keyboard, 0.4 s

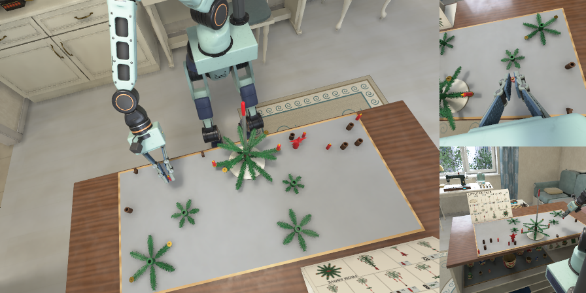R -268 712 243, 20 82 -53, -93 0 -36, 10. Camera 849, -12 90 43, 99 13 0

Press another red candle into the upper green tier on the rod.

> d85 r27 w10 q2 x10
